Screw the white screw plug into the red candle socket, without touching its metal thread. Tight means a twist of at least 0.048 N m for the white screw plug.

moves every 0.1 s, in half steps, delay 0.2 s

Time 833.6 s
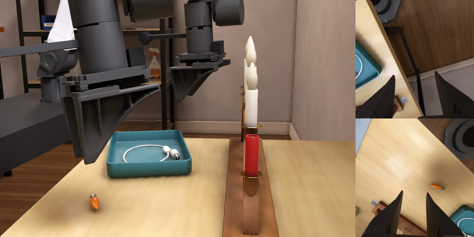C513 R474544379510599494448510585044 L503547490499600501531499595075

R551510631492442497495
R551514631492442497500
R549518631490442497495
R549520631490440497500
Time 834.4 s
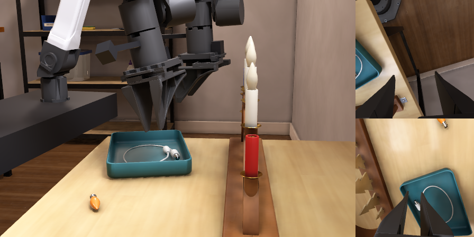C513 R493548423519598496407519530023 L503547490499600501531499595075

R529516575491436491500
R517510552495444492500
R515510535497456492500
R503520516496470498500
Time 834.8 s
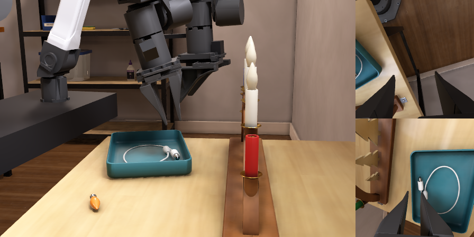C513 R498550437524597500403524493023 L503547490499600501531499595075

hold
R497496506500492500500
hold
R499486506502496498496
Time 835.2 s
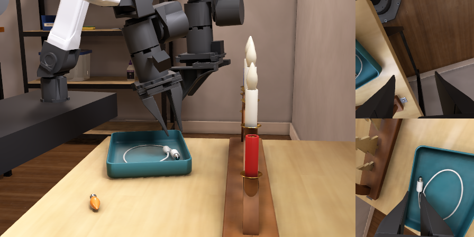C513 R499554438524597500405524481023 L503547490499600501531499595075

R498504500500496502500
R495532492499494508500
R495546490497492512500
R495550490497492512500
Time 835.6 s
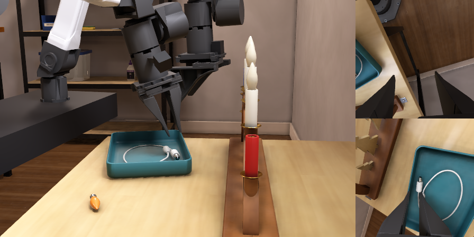C513 R499555438523597500405523479019 L503547490499600501531499595075

R499546490497494508500
R499540490
R497538492497498506500
hold
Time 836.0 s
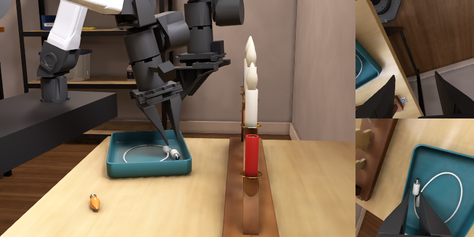C513 R498559437520598501405520475019 L503547490499600501531499595075

hold
hold
R499520492
R501516490500504504500
R503512488501506506500
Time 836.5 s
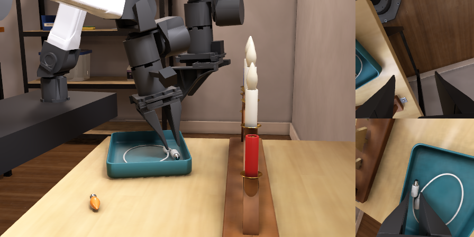C513 R498561437519598500405519475019 L503547490499600501531499595075

hold
R502506496
hold
hold
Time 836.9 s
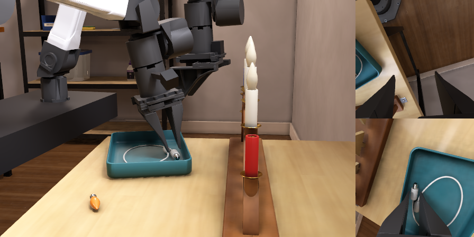C513 R498561436517598500404517477019 L503547490499600501531499595075

R504510500498502498500
R508514505498502496500
R506520499496502498500
R500524496496500502497
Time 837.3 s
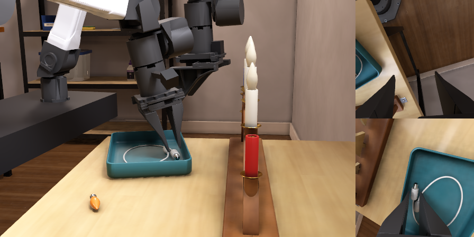C513 R499561436519598500404518477019 L503547490499600501531499595075

R498528496
R496528500498500502500
R494534497498500504500
R489540491
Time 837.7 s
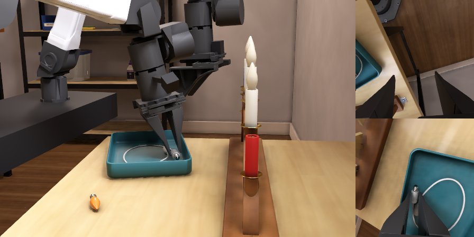C513 R499563436519598499404518477016 L503547490499600501531499595075

R488536495495500506500
hold
R491528493
R488528495497500506494
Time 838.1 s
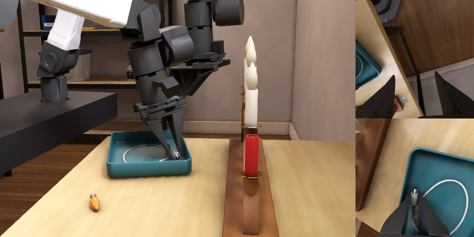C513 R499565436519598499404518477016 L503547490499600501531499595075

hold
hold
hold
hold
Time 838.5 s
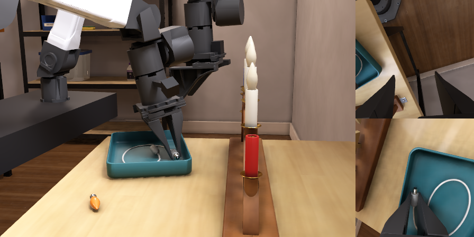C513 R499565436519598499404518477013 L503547490499600501531499595075

R488528495497500506496
hold
hold
R496500496498502504500
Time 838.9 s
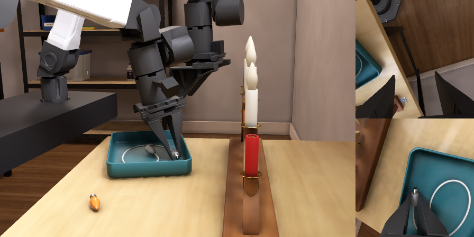C513 R499565436519598499405519477013 L503547490499600501531499595075

R500474496498502500500
R502454498
R502448496
R502438500
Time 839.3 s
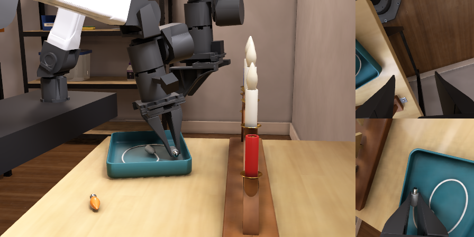C513 R499562435518598498404517477013 L503547490499600501531499595075

R502438500
R504452500
hold
hold
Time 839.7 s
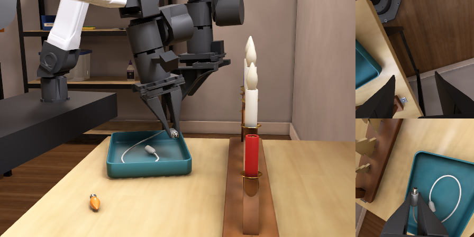C513 R498554435518598497404517477013 L503547490499600501531499595075

hold
hold
R496506496
hold
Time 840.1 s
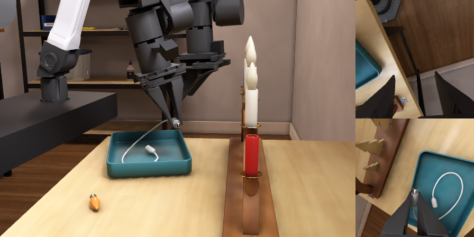C513 R500550436521598500405520477013 L503547490499600501531499595075

hold
hold
R497502492508510501500
R497492488518520498500
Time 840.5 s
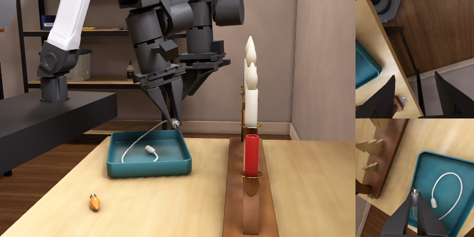C513 R499550436521598499405520477013 L503547490499600501531499595075

R498476482529528495500
R502458476535534489500
R507450470541538486500
R507450463544540484500
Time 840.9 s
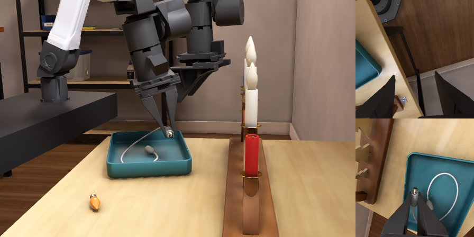C513 R499550434523597509403524493013 L503547490499600501531499595075

R506456454546540484500
R505460448545540486500
R503462442545538488500
R507452438548536484500
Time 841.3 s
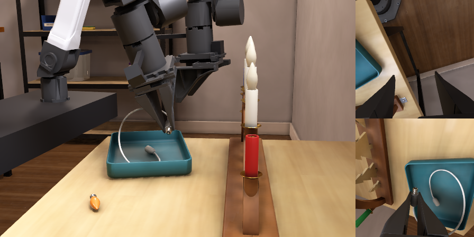C513 R501544427537589526408531523013 L503547490499600501531499595075

R512446433550536480500
R514446429550534478500
R515450421550532476500
R513456417550530476500
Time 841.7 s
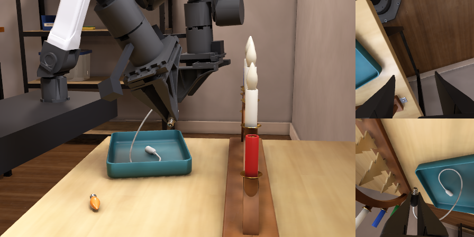C513 R502538416551576540418528550013 L503547490499600501531499595075

R514458411552528477500
R516458409552526477500
R521464403552524475500
R521478397552520475500
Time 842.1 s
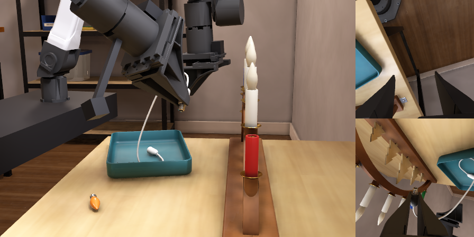C513 R505533401567555549432520570013 L503547490499600501531499595075

R525488396550516474500
R531488398549514472500
R540490409545508470500
R539494421539504471500
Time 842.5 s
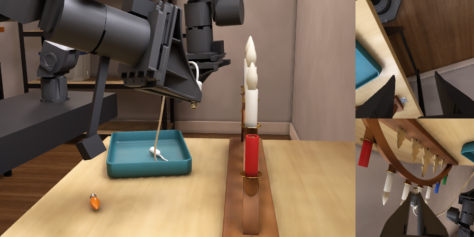C513 R510528384580528554443508582013 L503547490499600501531499595075

R534502439528502476500
R524508456522500484500
R518506474
hold
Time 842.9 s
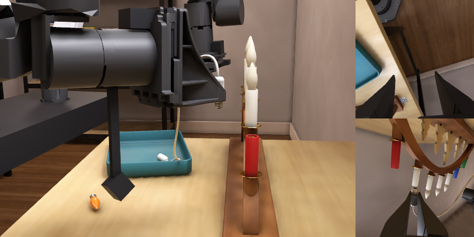C513 R516528373584505555445500584013 L503547490499600501531499595075

R509494493
hold
hold
hold
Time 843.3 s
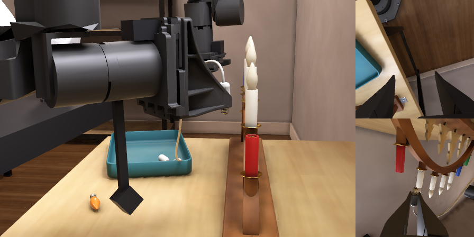C513 R517528372583503555445499583013 L503547490499600501531499595075

hold
hold
hold
hold
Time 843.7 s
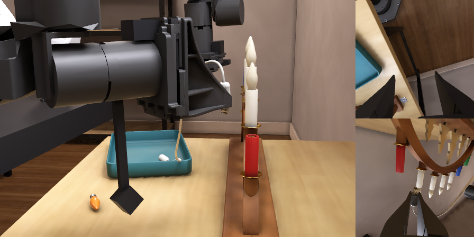C513 R517528372583503555445499583013 L503547490499600501531499595075

hold
hold
hold
R513504489502500500500
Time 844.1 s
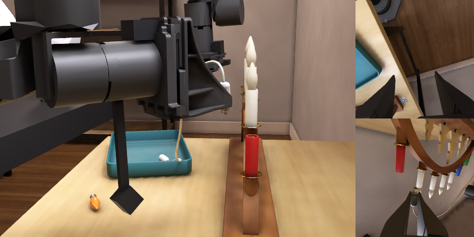C513 R517528372583503555445499583013 L503547490499600501531499595075

R522510484502500502500
R530512479
R532512477502500502500
R532512479502500500500
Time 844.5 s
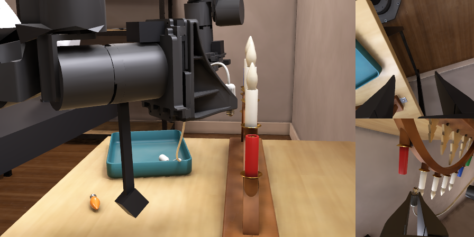C513 R519529370583503555445499583013 L503547490499600501531499595075

R526512482502500498500
R517514487
R511514491
hold
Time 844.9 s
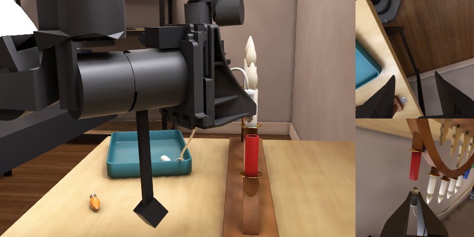C513 R523530368583502555445499583013 L503547490499600501531499595075

R507504495
hold
hold
hold
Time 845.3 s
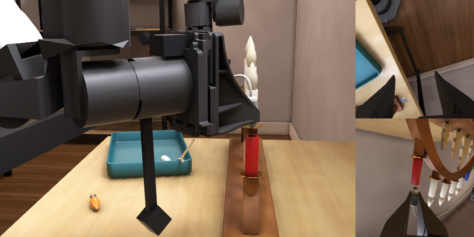C513 R524531368583503555445498583013 L503547490499600501531499595075

hold
R503508494500500500500
R503514494498500504500
R503516494
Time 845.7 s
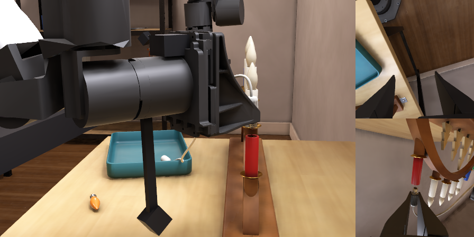C513 R524532367583503555445498583013 L503547490499600501531499595075

R501516494498500500500
R500518496
R498520496500500500500
R496528498500500502500
